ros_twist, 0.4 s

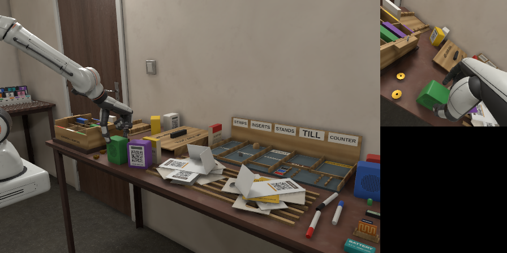R 487 -106 116, 0 0 -100, 100 2 0, 42, tips 21 23 176, 21 110 178, 9 62 105, -14 57 94, -30 55 84. Base. Camera -240 -1137 470, 74 63 -25, 64 -77 -2

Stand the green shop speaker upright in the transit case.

twist: {linear: {x: -0.001, y: 0.002, z: -0.004}, angular: {x: -0.01, y: 0.02, z: 0.00}}
gripper: {position: 0.033}
thumb: {thumb_x: 0.000, thumb_y: 0.015, thumb_z: 0.000}
index: {index_x: 0.000, index_y: -0.012, index_z: 0.000}
middle: {middle_x: 0.000, middle_y: 0.000, middle_z: 0.000}
ring: {ring_x: 0.000, ring_y: 0.000, ring_z: 0.000}
little: {little_x: 0.000, little_y: 0.000, little_z: 0.000}
cmd_vel: {linear: {x: 0.000, y: 0.000}, angular: {z: 0.000}}
